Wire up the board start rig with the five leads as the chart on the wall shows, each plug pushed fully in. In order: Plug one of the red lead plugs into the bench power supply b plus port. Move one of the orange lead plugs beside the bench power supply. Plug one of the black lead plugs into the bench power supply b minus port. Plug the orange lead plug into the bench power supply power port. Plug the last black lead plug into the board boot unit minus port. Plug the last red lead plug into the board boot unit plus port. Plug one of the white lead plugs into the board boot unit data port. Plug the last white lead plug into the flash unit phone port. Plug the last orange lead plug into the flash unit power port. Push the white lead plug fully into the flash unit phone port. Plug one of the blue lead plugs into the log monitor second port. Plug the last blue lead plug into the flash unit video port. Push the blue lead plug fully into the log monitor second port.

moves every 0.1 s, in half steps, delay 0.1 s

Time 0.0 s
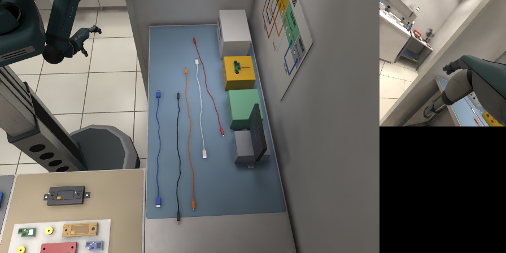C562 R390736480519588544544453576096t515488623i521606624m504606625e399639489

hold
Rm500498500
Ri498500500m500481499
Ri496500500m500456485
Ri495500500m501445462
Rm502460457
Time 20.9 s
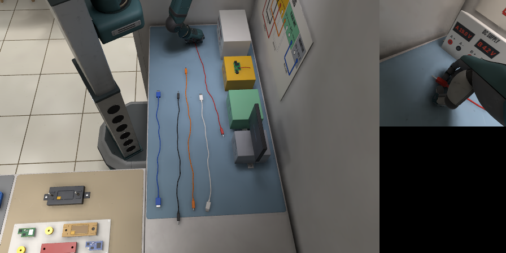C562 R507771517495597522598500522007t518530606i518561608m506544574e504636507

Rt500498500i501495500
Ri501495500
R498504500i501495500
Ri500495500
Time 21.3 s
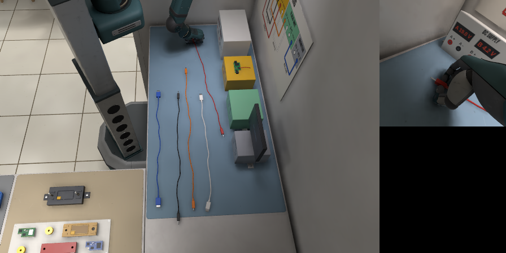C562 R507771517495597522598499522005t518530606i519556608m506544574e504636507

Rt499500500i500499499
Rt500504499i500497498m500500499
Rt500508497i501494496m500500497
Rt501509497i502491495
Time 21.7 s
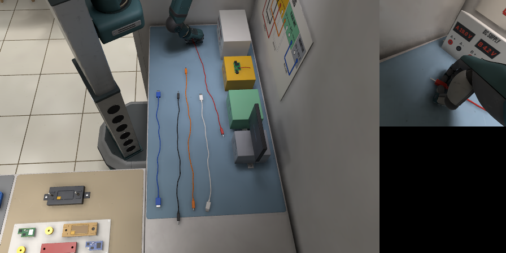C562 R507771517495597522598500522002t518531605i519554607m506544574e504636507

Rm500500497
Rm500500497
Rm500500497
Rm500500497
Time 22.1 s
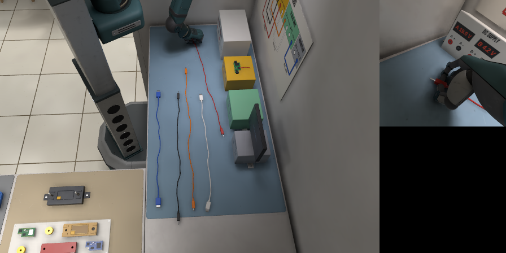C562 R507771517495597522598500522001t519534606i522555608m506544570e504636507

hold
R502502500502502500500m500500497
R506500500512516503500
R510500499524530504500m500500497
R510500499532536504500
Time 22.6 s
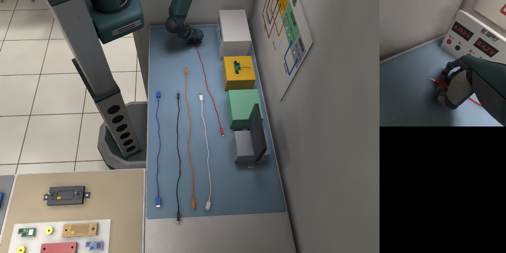C562 R507771517496596526599500517000t519534606i522555608m506544566e504637507

R510500497534536502500t500505497m500501498
R512502497536534498500t500506496i498490493
R512502497538532497500m500501499
R512502497539530493500i497490494
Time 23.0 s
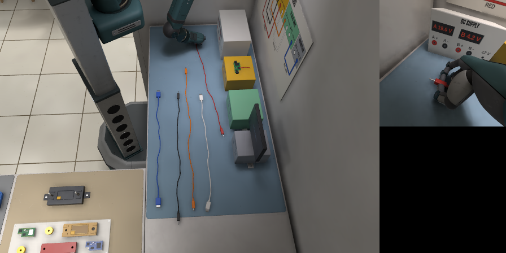C562 R510771517505587549600500490001t519534606i524555608m506545563e505644505

R514502497541528491500t502506496
R514504499543526489500
R514504497539520487500i496490493
R508502497525512492500
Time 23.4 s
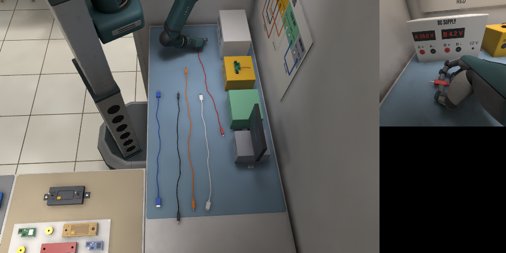C562 R513770518522568570595500470001t518534607i525554608m506545563e505656503

R502500498
Ri501491494
hold
hold
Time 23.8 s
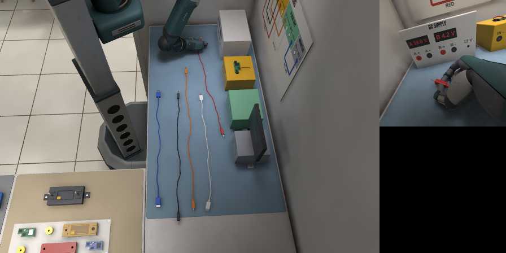C562 R515770518529559576593500464001t519534606i519555608m506545562e505661502

Rt501505497i502493496
Rt500502499i500497499
Rt500499500i500501500
Rt500496501i499503500
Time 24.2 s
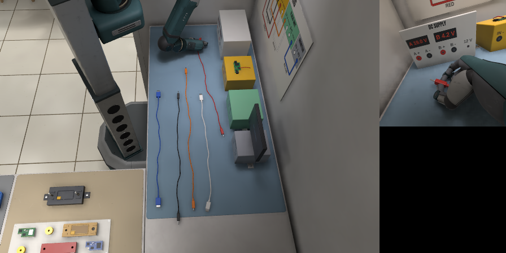C562 R515770518529559576593500464001t519534606i519555608m506545562e505661502

Rt500494501i499505499
Rt499493500i499509499m500499505
Rt498497499i499506499m500499506
Rt499502499i500503500m500499511
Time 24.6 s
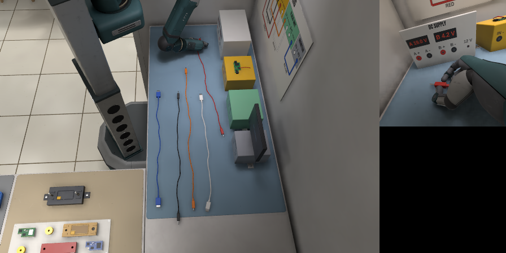C562 R515770518529559576593500464010t519528607i518561608m506544563e505661502

Rm500501509
R498494498496498502500m500501508
R496488494492498503500m500501508
R495490492484494505500m500502507
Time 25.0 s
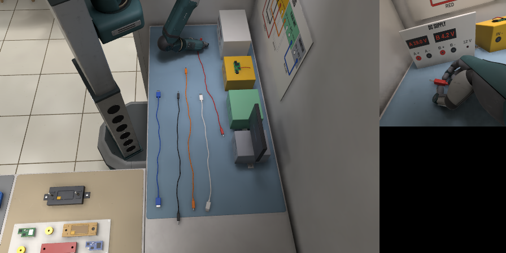C562 R514769517528560575594500465009t518529606i518564608m506543574e505660502

R491496489478490506500m500501501
R491496489475490508500m500500498
R493498489477490508500
R494500494486492505500m500499498
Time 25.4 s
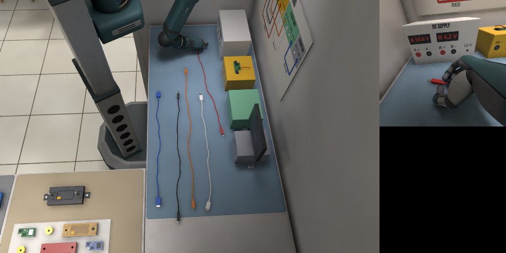C562 R512768514521572566595500470009t518530606i518564608m506544578e507653501

R498500498m500500498
Rm500500498
R500500500500500500500
R502500500498498500500
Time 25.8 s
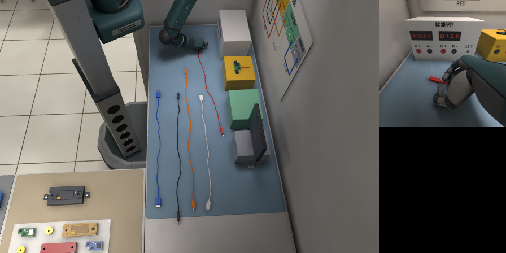C562 R512769513517577562596500473009t518530606i518564608m506544575e507650501

R510500503490494503500t500503499i500497499m500500498
R516502505482490505500t500501500i499500500m500500499
R514508503486490503500t500502499i500498499
R506514500494496502500t500499500i500500501m500500501
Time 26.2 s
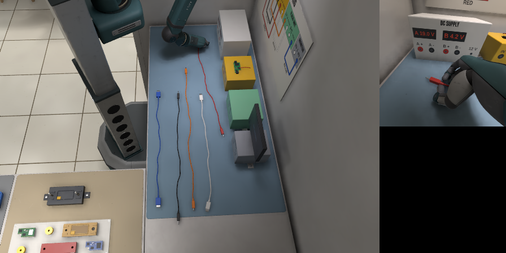C562 R514769514513582556598500478007t518531606i518563607m506544573e507646501

R502510500t500501500i501498500m499500500
Rt500500501i500500501m500500501
R500502500t500500501
R500502500
Rt500504500i500495500
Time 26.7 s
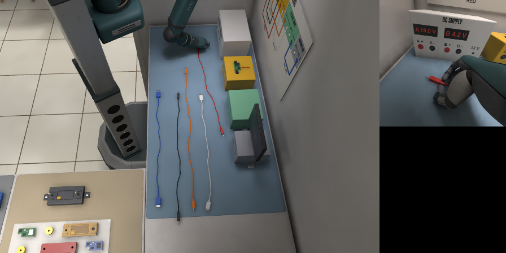C562 R514771514512583555598500479006t518532606i518562608m506544574e507647501

hold
hold
Rt500503500i501495500
Ri501495500
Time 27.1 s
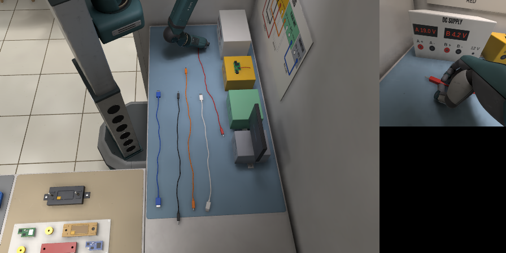C562 R514771514512583555598500479000t518535606i518558608m507544574e507646501

Ri500495500
Rt499500498i500497498m500500499
Rt501507495i502492494m500500497
Rt502514491i503487490
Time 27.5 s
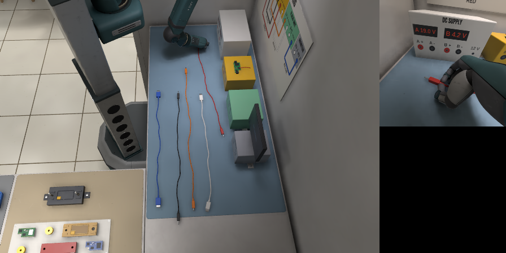C562 R514771514512583555598500479000t518535606i519556608m507544574e507646501

Rt502515491i503486491m500500497
Rt502517490i503484490m500500497
Rm500500497
Rm500500497
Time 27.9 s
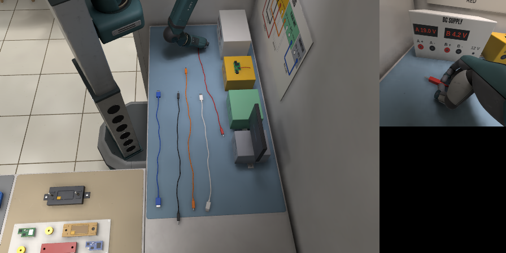C562 R514771514512583555598500479000t518536606i519556608m507544570e507646501

Rm500500497
hold
R498500500m500500497
R500486500502502502500
R502472500506506504500t501516490m500500497
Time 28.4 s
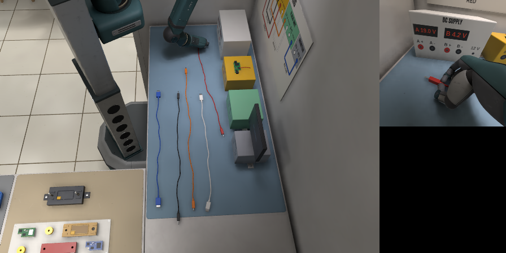C562 R514771514512583555598500479000t519536606i519556608m507544566e507646501

R504472498513516511500t501512493i503487491m500501498
R506480498521526517500t500507496i502490493m500501498
R506488498525530520500t500506497i502491494
R508492499525530520500
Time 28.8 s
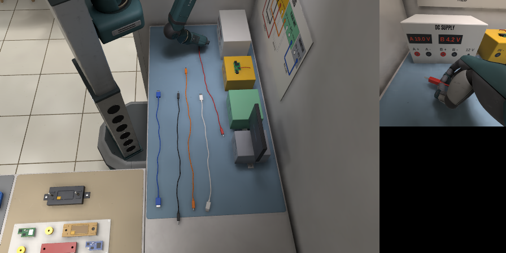C562 R515765514512578561594510468000t519537606i518556609m507545563e508640500

R508494499523530520500
R508496499523530520500
R508496499523532520500
R508496499523532520500
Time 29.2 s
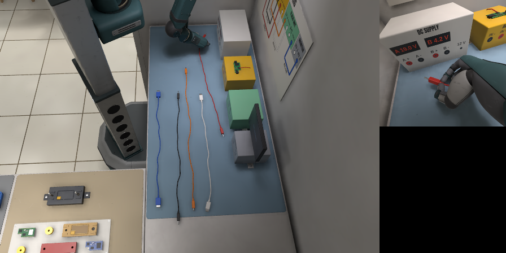C562 R517764514517568571582531451000t518536606i518556609m507545562e508637500

R508496499523532520500
R510498499523532518500
R510498499521532517500
R508496499521532519500
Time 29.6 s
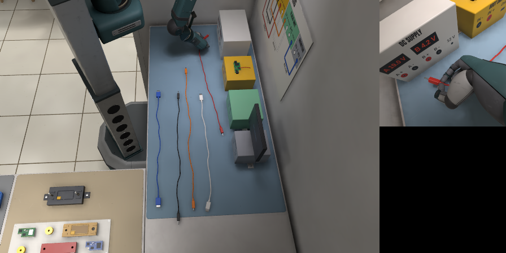C562 R519762514526557577563551441000t518536606i518556609m507545562e507635500

R508496499521534519500
R508498499521534519500
R508496499519534517500
R508496499519534517500
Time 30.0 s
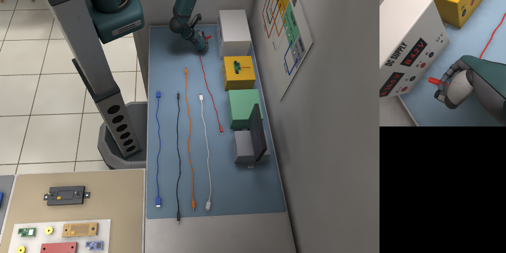C562 R521762514539549578538568438000t518536606i518556609m507545562e507632501

R508496499519534519500
R508496501517532517500
R506498500509520511500
hold
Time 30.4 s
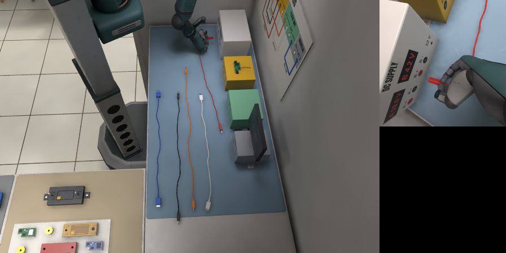C562 R523760514552544573513580442000t518536606i518556609m507545562e506629502

hold
R500500498500500500500
R502500500500502500500
R510502501504508502500
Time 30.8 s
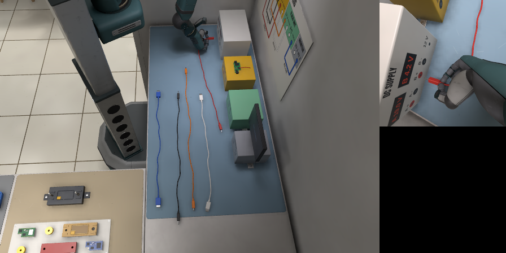C562 R524760514553544572509581443000t518536606i518556609m507545562e506628502

R520502503506512502500
R520502501504510502500
R516500501
hold
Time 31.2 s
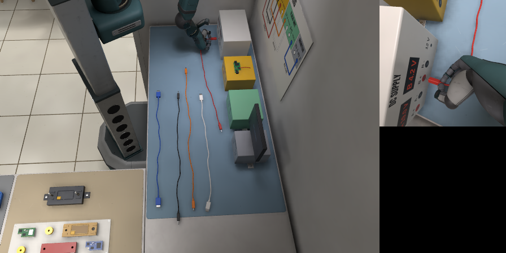C562 R527761514557543570504583445000t518536606i518556609m507545562e506628501

R504500500
Rt500509495i502489494
Rt500509496i502490495
Rt501511494i503488493
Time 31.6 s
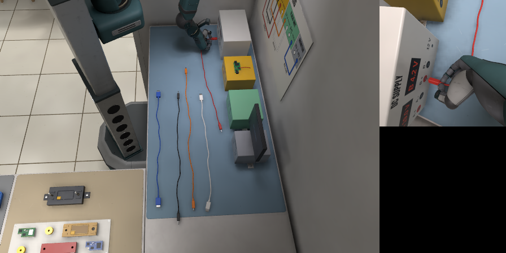C562 R528761514557543570504583445000t518536606i518556609m507545562e506628501

R506498502t501513493i503486491
R510498503502502500500t502515492i504485490
R514498503t502516491i504483489
R516498505502502498500t502517490i504482488
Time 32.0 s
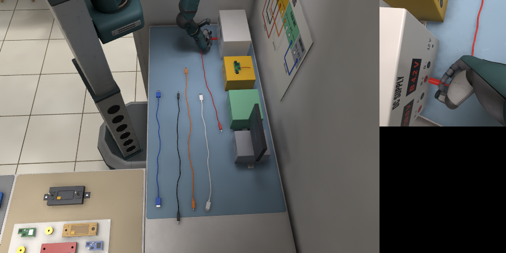C562 R529761514558543569504584445000t517536606i518556609m507545562e506628501

R516498505
R516498505i504482487
R516498505
hold
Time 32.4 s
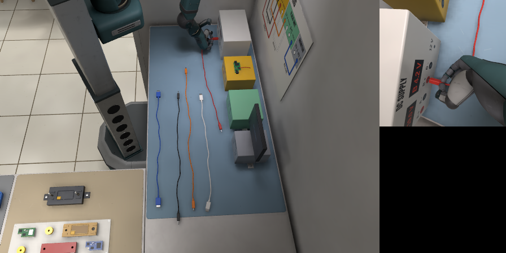C562 R530761514559542569503584446000t517537605i518556610m507545562e506628500

hold
R512500507502500500500
hold
hold
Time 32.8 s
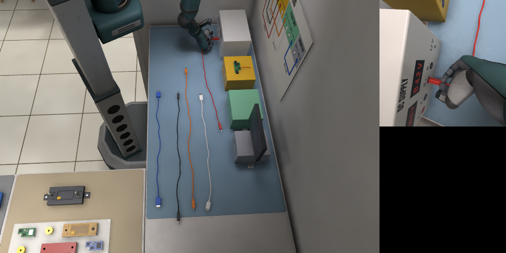C562 R530761514559542569503584446000t517538604i518556610m507545562e506628500

R512498507
R516498507
R518498507500500498500
R517498509
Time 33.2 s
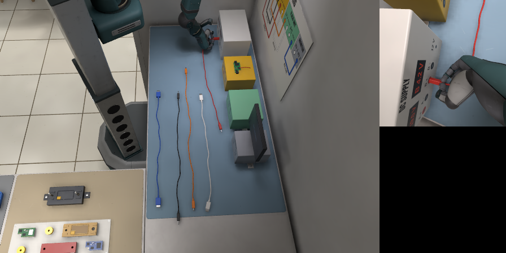C562 R531761514559543569503584446000t517538604i518557610m507545562e506628500

R519498509
hold
hold
hold
R512498507
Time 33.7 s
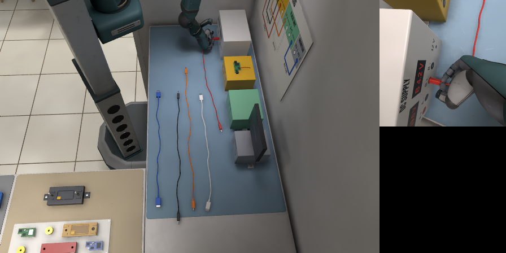C562 R531760514559543568502584446000t517538604i518557610m507545562e506628500

R506500504
R500500502
R496500500
hold
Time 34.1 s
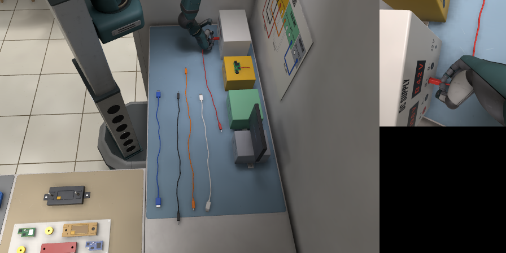C562 R531760514560542569503584446000t517538604i518557610m507545562e506628500

R496500502
hold
hold
R498500500500500500500i504482487
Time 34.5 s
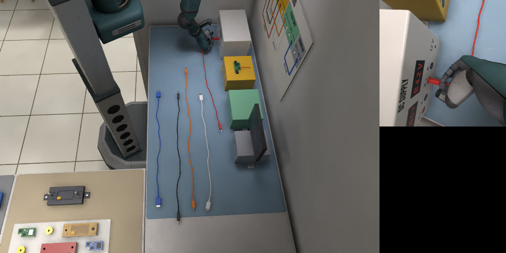C562 R530761514559542569503584446000t517539605i518555610m507545562e506628500

Rt502510495i503487491m500500503
Rt501500499i501499495m500499506
Rt500493503i499507498m500499510
Rt499491502i499508498
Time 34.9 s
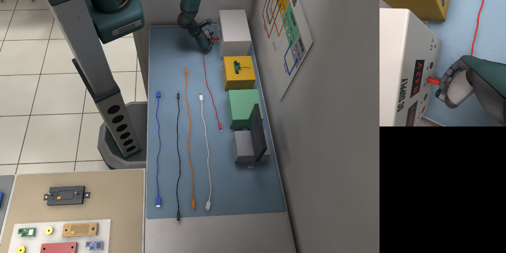C562 R530761514559542569503584446000t518539605i518556609m507544565e506628501

Rt499492502i499508501m499500506
Rt500497500i500503500m499500504
Rm499500504
R496498496i500499500
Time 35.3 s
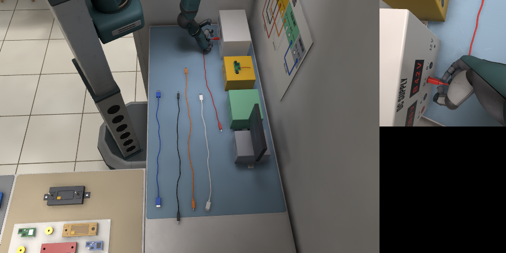C562 R530761514559542569503584446008t517530607i518564608m506543574e506628501

R473488482m500501502
R452482469500502500500
R464486475m500501500
R487494491
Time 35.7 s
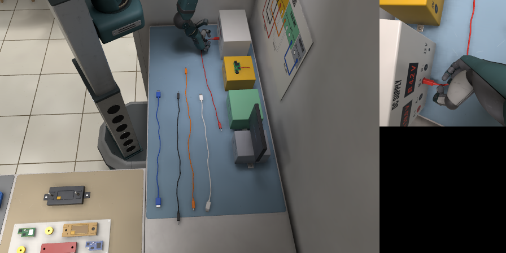C562 R525758511560542568503584446008t518531607i518563608m506544577e506627500

R498500500m500500499
Rm500500499
Rm500500498
hold
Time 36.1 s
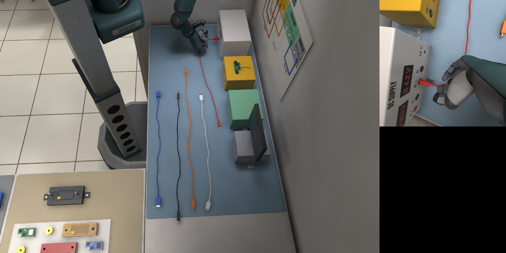C562 R523758510560542568503584446008t518531607i518563608m506544576e506627500

R487496485494494498500t499497500i499503500m501500499
R461490459484482493500
R452490447473468488500t500497500
R461498449465456484500
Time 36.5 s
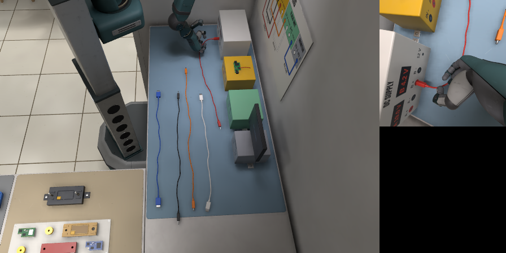C562 R519757506557544569508581442011t517529607i517565608m507544574e507627497

R473506454461452483500m499500500
R477508456459450485500
R475506456457450485500
R475504456457450485500
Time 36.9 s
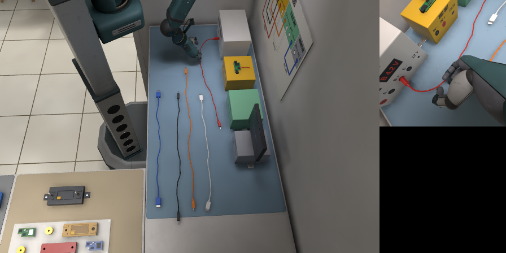C562 R511758495537560571539559430013t517527607i517566608m506544574e511630488

R477506456457450487500
R477506456455450491500
R477506458455450491500
R479504458454450493500
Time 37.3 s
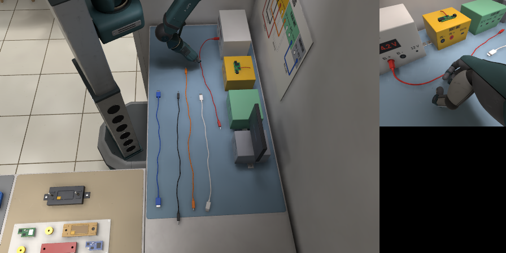C562 R505760485518579558570531435013t517527607i517566608m506544574e514633477

R479504458454450493500
R477506460454450495500
R477506460454450497500
R477506460454450497500
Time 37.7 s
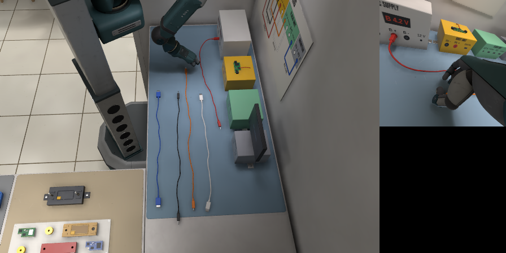C562 R499761475505594532591509460013t517527607i517566608m506544574e515635468

R479506462454450499500
R479506462454450499500
R482506471464462500500
R491502485484482501500
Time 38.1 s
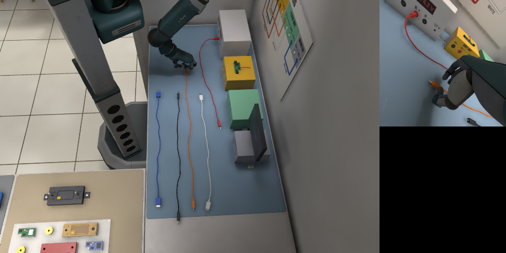C562 R494763465500600499600500496013t517527607i517566608m506544574e515637461

R498500496
R502500500500500500500
hold
R500500500
R502502500
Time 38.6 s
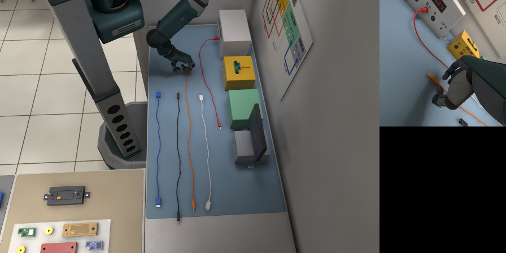C562 R493763463500600492600500504013t517527607i517566608m506544574e515638459

R511518509504502500500
R521532515506502500500
R515534513
R506530506502500500500
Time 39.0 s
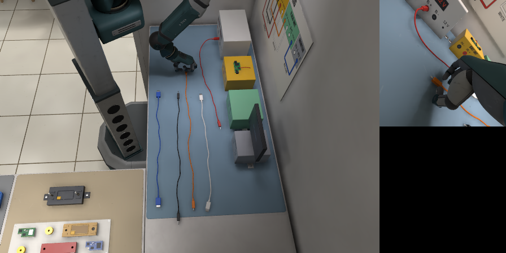C562 R496768465500600494600500503013t517527607i517566608m506544574e515640461

R502518502
R500506500
hold
Ri500501501
Rt500505500i500496501
hold
